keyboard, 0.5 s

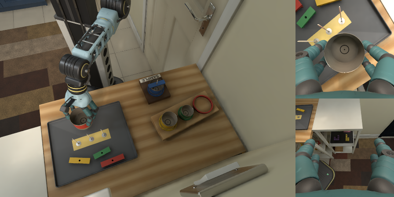R -732 486 365, 30 65 -70, -93 5 -35, 112, tips 19 -66 131, 19 66 131, -19 66 131, -19 -66 131. L -216 649 241, -11 92 -37, -96 0 30, 65, tips 19 40 131, 19 -41 131, -19 -41 131, -19 40 131. Base. Camera 734, 6 89 45, 100 -6 0

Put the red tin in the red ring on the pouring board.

L> d95 r59 w17 q9 x15 thumb 0 -1 0 middle 0 2 0
